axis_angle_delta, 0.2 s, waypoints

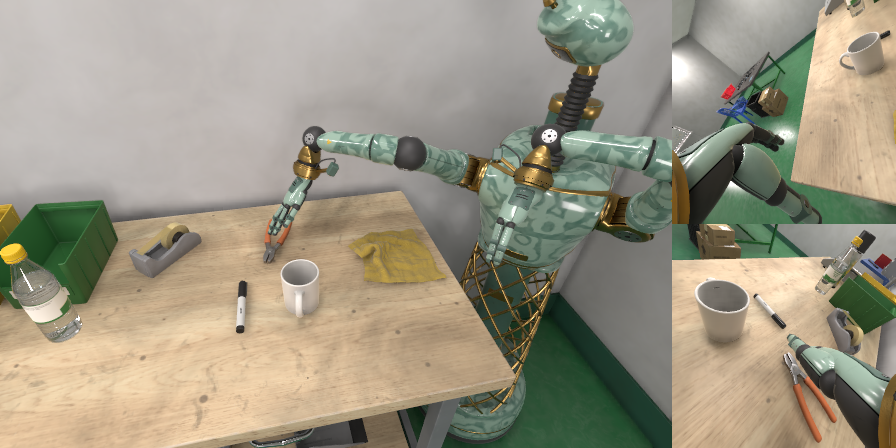R 375 -451 914, -12 32 -94, 79 -54 -29, 24, tips 48 86 63, 22 118 84, 3 127 87. L 326 -29 1015, 0 0 -100, -100 0 0, 81, tips 13 10 103, 18 -89 104, 3 -89 105. Camera 963 15 1495, -66 -43 -62, -55 84 1

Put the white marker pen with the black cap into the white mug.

right position: 0.0 0.0 0.0; gripper: 2.5; thumb: 1.2 -5.3 3.3; index: -0.8 -2.2 1.7; middle: 0.0 -7.5 0.8
left position: 0.0 0.0 0.0; rotation: -0.76 -0.54 0.37 0.1
